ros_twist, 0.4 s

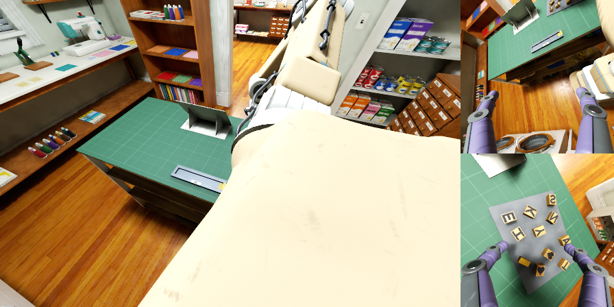R 100 -630 993, 0 -44 -90, -61 -71 34, 95, tips 0 -58 146, 0 54 147. L 288 45 1252, 25 -58 -77, -88 19 -43, 126, tips 0 75 146, 0 -74 147. Base. Head -70 50. Camera 40 -75 1504, 22 -60 -77, -94 -34 0

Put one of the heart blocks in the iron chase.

right_twist: {linear: {x: -0.080, y: 0.018, z: -0.054}, angular: {x: 0.10, y: -0.37, z: -1.21}}
right_gripper: {position: 0.069}
right_thumb: {thumb_x: 0.000, thumb_y: 0.025, thumb_z: 0.000}
right_index: {index_x: 0.000, index_y: -0.034, index_z: 0.000}
left_twist: {linear: {x: 0.000, y: 0.000, z: 0.000}, angular: {x: 0.00, y: 0.00, z: 0.00}}
left_gripper: {position: 0.126}
left_thumb: {thumb_x: 0.000, thumb_y: 0.000, thumb_z: 0.000}
left_index: {index_x: 0.000, index_y: 0.000, index_z: 0.000}
cmd_vel: {linear: {x: 0.000, y: 0.000}, angular: {z: 0.000}}
head: {pan: 0.00, tilt: 0.00}
